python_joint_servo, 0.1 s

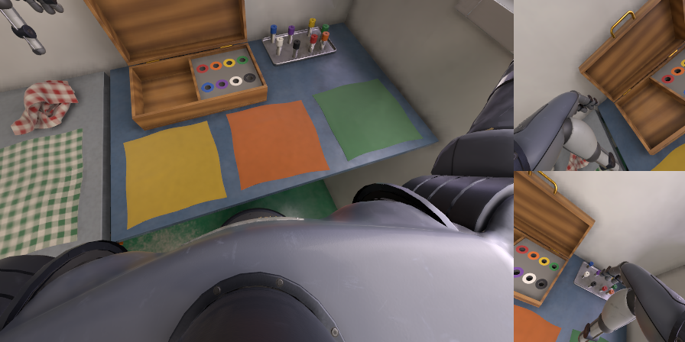R joints 112 49 -76 107 82 -95 56, 522 -198 286, 0 0 -100, 100 0 0, 96, tips 15 -12 123, 21 106 124, 4 106 125, -13 107 122, -28 104 102. L joints 127 62 -100 110 87 -81 47, 519 282 255, 0 0 -100, -100 0 0, 96, tips 15 12 123, 21 -106 124, 4 -106 125, -13 -107 122, -28 -104 102. Torso joints 554. Base. Head -12 69. Camera 106 -11 439, 36 -7 -93, -20 -98 0
right.servo_j([1.963, 0.850, -1.327, 1.859, 1.430, -1.665, 0.984])
right.gripper.move(0.096)
right.move_thumb(0.015, -0.012, 0.123)
right.move_index(0.021, 0.106, 0.124)
right.move_middle(0.004, 0.106, 0.125)
right.move_ring(-0.013, 0.107, 0.122)
right.move_little(-0.028, 0.104, 0.102)
left.servo_j([2.223, 1.089, -1.737, 1.911, 1.519, -1.418, 0.826])
left.gripper.move(0.096)
left.move_thumb(0.015, 0.012, 0.123)
left.move_index(0.021, -0.106, 0.124)
left.move_middle(0.004, -0.106, 0.125)
left.move_ring(-0.013, -0.107, 0.122)
left.move_little(-0.028, -0.104, 0.102)
torso.move(0.554)
base.move(0.000, 0.000, 0.000)
head.move(-0.201, 1.198)

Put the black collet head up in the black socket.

right.servo_j([1.962, 0.852, -1.327, 1.860, 1.430, -1.663, 0.983])
left.servo_j([2.222, 1.083, -1.737, 1.908, 1.519, -1.418, 0.827])
base.move(0.007, 0.000, 0.059)
head.move(-0.203, 1.199)
